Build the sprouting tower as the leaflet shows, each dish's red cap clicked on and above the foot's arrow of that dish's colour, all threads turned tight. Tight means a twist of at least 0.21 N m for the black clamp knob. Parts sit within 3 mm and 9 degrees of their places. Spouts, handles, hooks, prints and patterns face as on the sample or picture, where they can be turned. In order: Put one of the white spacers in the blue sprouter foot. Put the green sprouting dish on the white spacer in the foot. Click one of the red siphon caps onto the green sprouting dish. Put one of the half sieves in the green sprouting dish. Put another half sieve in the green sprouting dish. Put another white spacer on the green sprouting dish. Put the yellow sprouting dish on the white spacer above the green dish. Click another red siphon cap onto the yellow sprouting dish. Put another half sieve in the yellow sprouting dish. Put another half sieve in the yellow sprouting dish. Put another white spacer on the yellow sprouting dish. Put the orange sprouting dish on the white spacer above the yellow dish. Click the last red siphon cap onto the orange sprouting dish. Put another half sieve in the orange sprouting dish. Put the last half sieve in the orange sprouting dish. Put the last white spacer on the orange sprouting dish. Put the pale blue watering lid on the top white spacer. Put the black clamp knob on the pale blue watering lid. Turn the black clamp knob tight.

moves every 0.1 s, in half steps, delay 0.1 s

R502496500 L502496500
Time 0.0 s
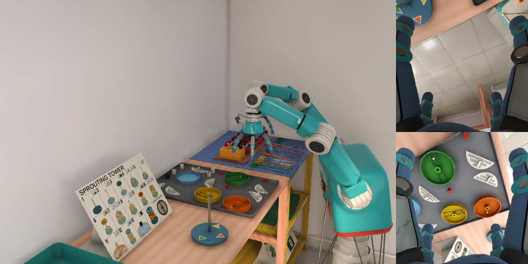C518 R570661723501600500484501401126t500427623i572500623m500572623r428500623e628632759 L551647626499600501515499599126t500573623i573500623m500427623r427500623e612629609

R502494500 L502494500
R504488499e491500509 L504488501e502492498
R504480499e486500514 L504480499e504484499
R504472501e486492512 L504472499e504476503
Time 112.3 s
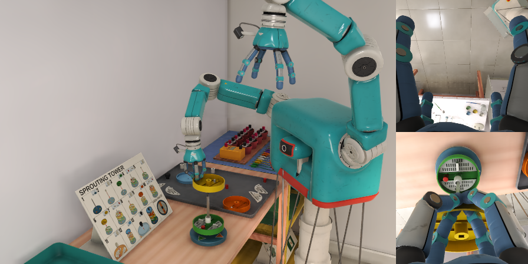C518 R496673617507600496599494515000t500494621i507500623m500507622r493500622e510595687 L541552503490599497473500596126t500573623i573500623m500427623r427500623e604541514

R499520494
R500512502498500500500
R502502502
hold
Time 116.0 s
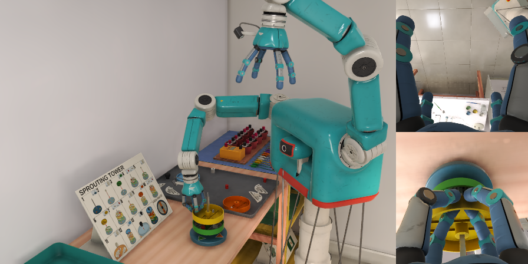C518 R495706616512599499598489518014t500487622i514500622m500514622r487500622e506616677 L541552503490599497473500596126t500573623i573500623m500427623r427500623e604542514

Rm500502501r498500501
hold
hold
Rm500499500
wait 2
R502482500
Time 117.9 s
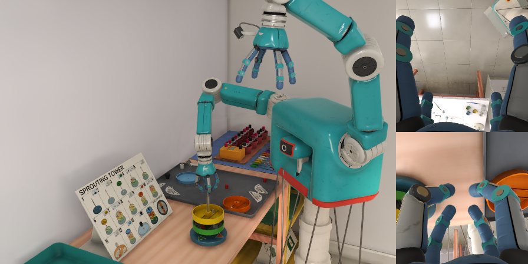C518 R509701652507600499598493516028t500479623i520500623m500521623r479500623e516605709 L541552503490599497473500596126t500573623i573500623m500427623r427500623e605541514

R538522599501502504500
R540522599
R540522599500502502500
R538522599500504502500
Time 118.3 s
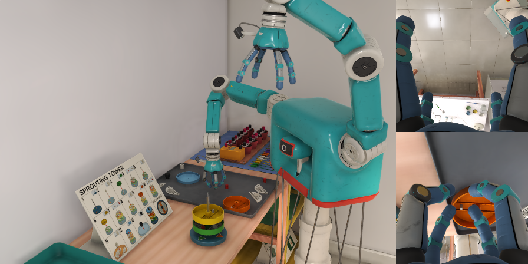C518 R517706674505600499599495515028t500479623i520500623m500521623r479500623e527605725 L541552503490599497473500596126t500573623i573500623m500427623r427500623e605541514

R538522599501502504500
R538520599501502504500
R540520599
R537520594502502502500
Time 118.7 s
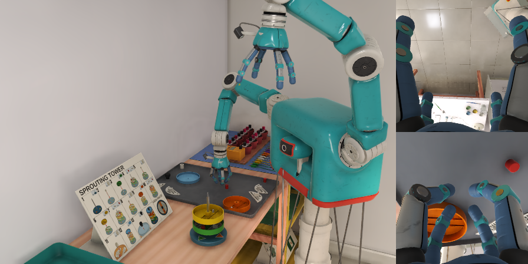C518 R525711695502600499599498512028t500479623i520500623m500521623r479500623e543604739 L541552503490599497473500596126t500573623i573500623m500427623r427500623e605541514

R532518586501502504500
R525514564
R515508539
R508502517
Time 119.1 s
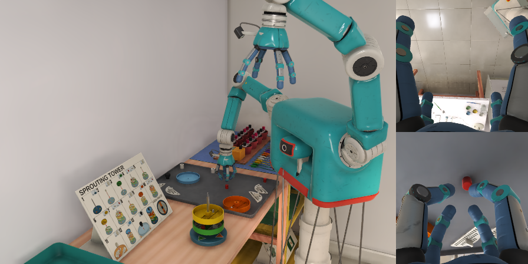C518 R532715711500600500599500512028t500479623i520500623m500521623r479500623e555602745 L541552503490599497473500596126t500573623i573500623m500427623r427500623e605541514

R503498505
hold
hold
R500498500
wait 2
R498498500
hold
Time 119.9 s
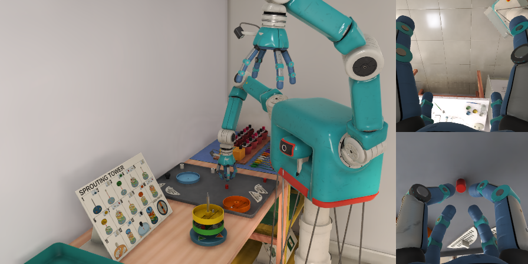C518 R532716713500600500599500512028t500479623i520500623m500521623r479500623e557602745 L541552503490599497473500596126t500573623i573500623m500427623r427500623e605541514

hold
hold
R502510498500502500500
R505524497
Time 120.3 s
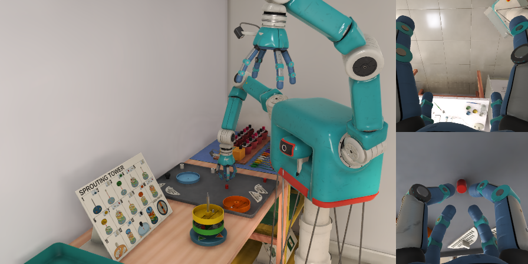C518 R532716713500600500599500511028t500479623i520500623m500521623r479500623e556602745 L541552503490599497473500596126t500573623i573500623m500427623r427500623e605541514

R505534497
R503536496500500502500
R502530498
R502524500
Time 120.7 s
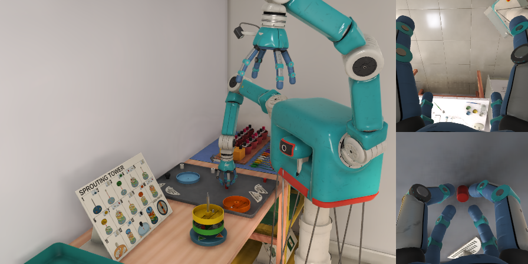C518 R533724712500600500599500511028t500479623i520500623m500521623r479500623e551606743 L541552503490599497473500596126t500573623i573500623m500427623r427500623e605541514

hold
R500502500
hold
Rt500506500i495500500m500495500r505500500
hold
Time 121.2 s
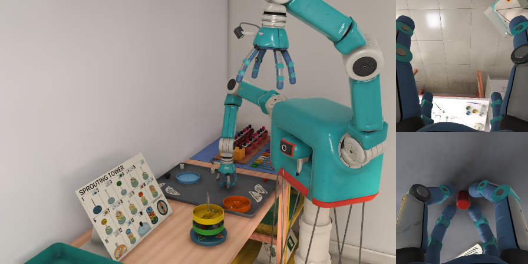C518 R533726712500600500599500510028t500479623i520500623m500521623r479500623e548609743 L541552503490599497473500596126t500573623i573500623m500427623r427500623e605541514

Rt500506500i495500500m500494500r505500500
Rt500506500i495500500m500494500r506500500
Rt500506500i495500500m500494500r506500500
Rt500506500i494500500m500494500r506500500
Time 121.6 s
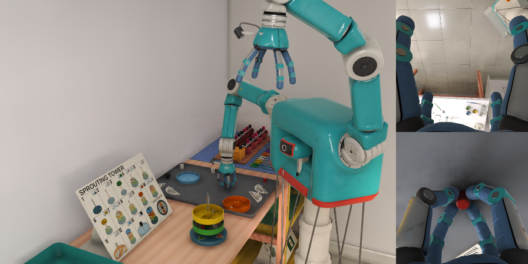C518 R533726712500600500599500510016t500486624i515500623m500515624r485500623e548608743 L541552503490599497473500596126t500573623i573500623m500427623r427500623e605541514

Rt500501499i499500499m500499499r506500499
Rt500505497i494500497m500493496r505500497
Rt500509495i488500494m500487493r511500494
Rt500513493i482500490m500481490r516500490
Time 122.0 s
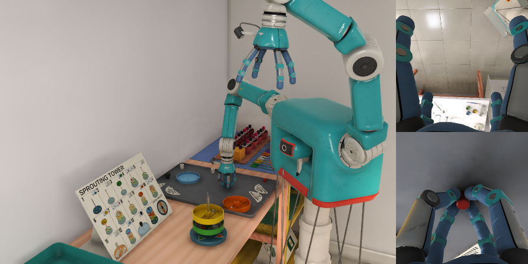C518 R533726712500600500599500510013t500488624i514500624m500514624r488500624e548608743 L541552503490599497473500596126t500573623i573500623m500427623r427500623e605541514

Rt500513493m500481490r516500490
hold
hold
R502484500r515500491
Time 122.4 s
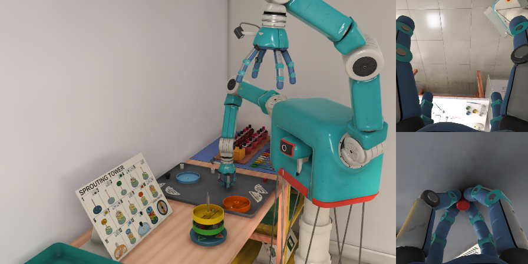C518 R533726712500600500599500510010t500490623i512500623m500513624r489500623e548608743 L541552503490599497473500596126t500573623i573500623m500427623r427500623e605541514

R502468500e529484512
R499450492
R499438480
R491446450498500502500
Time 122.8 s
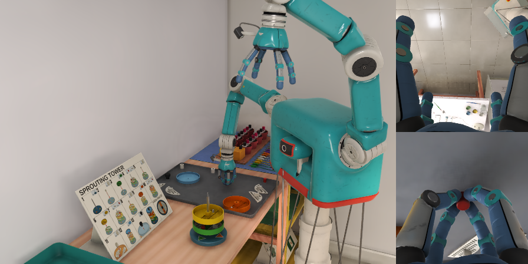C518 R533720711500600500599500510010t500490623i512500623m500513624r489500623e553605744 L541552503490599497473500596126t500573623i573500623m500427623r427500623e604541514

R487462423498498502500
R483470407498498502500
R482472400496498501500
R482474400496498501500
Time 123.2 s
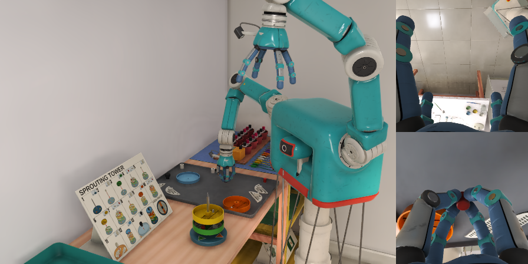C518 R530711696498600498599502511010t500490623i512500623m500513624r489500623e550604743 L541552503490599497473500596126t500573623i573500623m500427623r427500623e604541514

R483474398496498501500
R483472398495498503500
R482472400495498503500e430510441
R482472400497498504500
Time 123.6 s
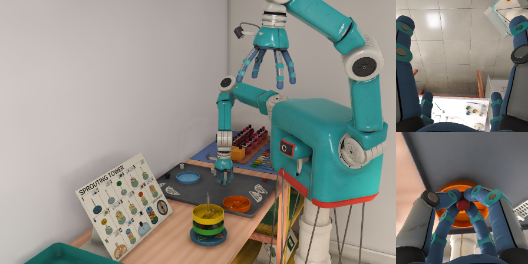C518 R526706674497600495599504513010t500490623i512500623m500513624r489500623e536608734 L541552503490599497473500596126t500573623i573500623m500427623r427500623e604541514

R482474400497498504500
R483474398496498501500
R482472400496498501500
R482472400495498503500
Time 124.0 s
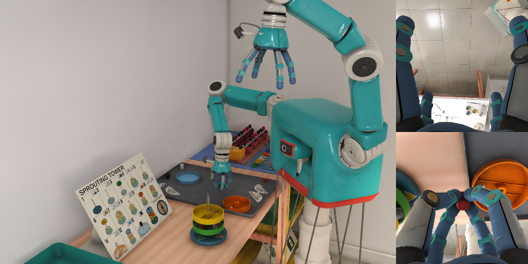C518 R521700652495600493599506514010t500490623i512500623m500513624r489500623e521610719 L541552503490599497473500596126t500573623i573500623m500427623r427500623e604541514

R484474401495498503500
R484474403497498504500
R482476404497498504500
R483490423498498502500e479498426
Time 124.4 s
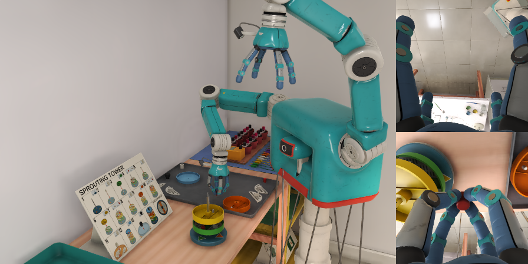C518 R517695630493599490598508515010t500490623i512500623m500513624r489500623e512611701 L541552503490599497473500596126t500573623i573500623m500427623r427500623e604541514

R486504441498498502500e486508445
R489514464e491516464
R491518480
R495512493
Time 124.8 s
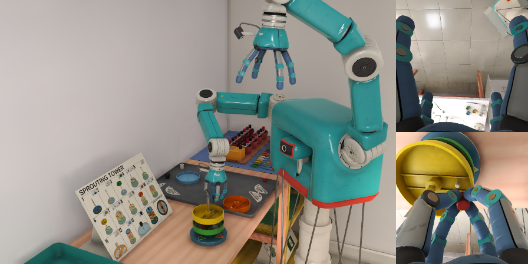C518 R514695617492599489598509517010t500490623i512500623m500513624r489500623e508613688 L541552503490599497473500596126t500573623i573500623m500427623r427500623e604541514

Ri483500490m501482490r515500492
Rm501482490
Rm501482490
Rm501482489
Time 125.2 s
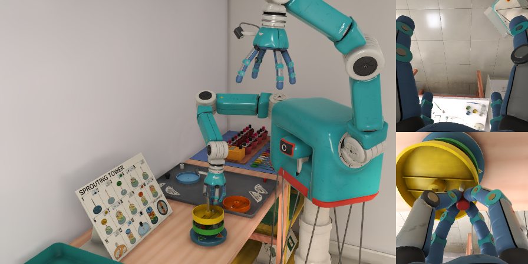C518 R513697616492599489598509517010t500490623i512500623m500513624r489500623e508614687 L541552503490599497473500596126t500573623i573500623m500427623r427500623e605541514

Rm501482489
Rm501482489
R502496500m501482490
Rm501482490
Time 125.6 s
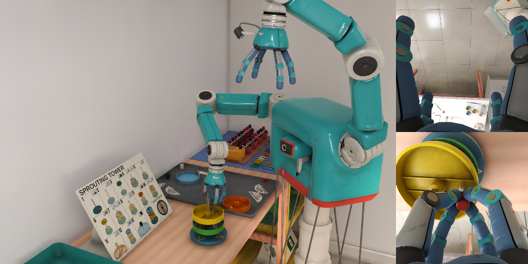C518 R513697616492599489598509517010t500490623i512500623m500512623r489500623e508614687 L541552503490599497473500596126t500573623i573500623m500427623r427500623e605541514

Rm501482490
Rm501482490
Rm501482490
R500502500m501482490
R499512496m501482490
R499518496m502482490
R501516496m502482490
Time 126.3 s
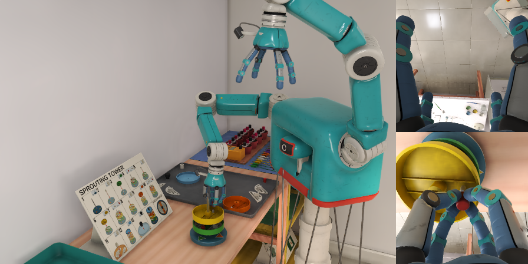C518 R513699615492599489598510516010t500490623i512500623m500512623r489500623e507615687 L541552503490599497473500596126t500573623i573500623m500427623r427500623e605541514

R500514498m502482490
R500514500m502482490
R502510500t500506497i491500496m501491496r508500496
R502502500t500499500i499500500m500499500r501500500
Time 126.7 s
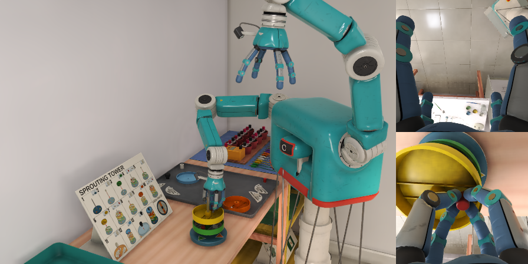C518 R513703615492599489598509517010t500490623i512500623m500513623r489500623e507618686 L541552503490599497473500596126t500573623i573500623m500427623r427500623e605541514

Rt500498500i501500500m500501500r499500500
Rt500498500i503500500m500503500r497500500
Rt500497499i504500499m500504499r497500499
Rt500495499i506500499m500506499r495500499
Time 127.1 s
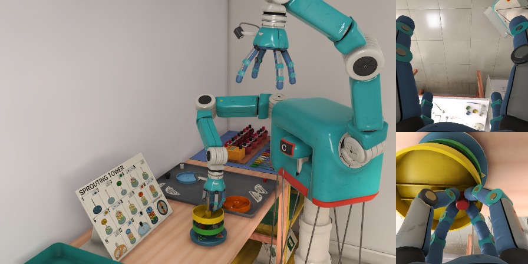C518 R513703615492599489598509516014t500487624i514500623m500514624r486500624e507618686 L541552503490599497473500596126t500573623i573500623m500427623r427500623e605541514

Ri507500500m500506500r496500500
Ri507500501m500506501
R502494502m500506501
R504484503i506500502
